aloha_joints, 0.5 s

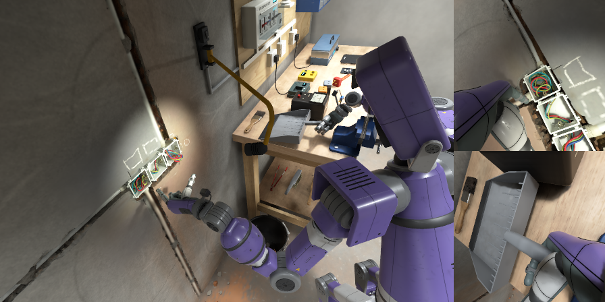R joints 115 40 -93 75 123 -57 77, 594 -56 938, -29 91 -31, 54 -11 -83, 32, tips 15 -12 123, 19 32 104, 5 38 66, -10 37 60. L joints 26 26 66 122 34 -62 92, 379 623 1067, 100 5 -4, 5 -98 21, 82, tips 14 24 118, 21 -106 124, 6 -40 64, -10 -38 59. Torso joints 377. Camera -229 535 1683, 75 -14 -65, -27 -96 -11
[0.458, 0.454, 1.149, 2.135, 0.598, -1.081, 1.607, 0.86, 0.014, 0.024, 0.118, 0.021, -0.106, 0.124, 0.006, -0.040, 0.064, -0.010, -0.038, 0.059, 2.013, 0.693, -1.624, 1.310, 2.145, -0.994, 1.351, 0.34, 0.015, -0.012, 0.123, 0.019, 0.032, 0.104, 0.005, 0.038, 0.066, -0.010, 0.037, 0.060, 0.377]

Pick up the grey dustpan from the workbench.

[0.460, 0.458, 1.150, 2.136, 0.599, -1.085, 1.610, 0.86, 0.014, 0.024, 0.118, 0.021, -0.106, 0.124, 0.006, -0.040, 0.064, -0.010, -0.037, 0.059, 2.090, 0.789, -1.625, 1.583, 2.103, -0.834, 1.504, 0.35, 0.013, -0.012, 0.123, 0.019, 0.031, 0.104, 0.006, 0.042, 0.061, -0.010, 0.038, 0.059, 0.375]
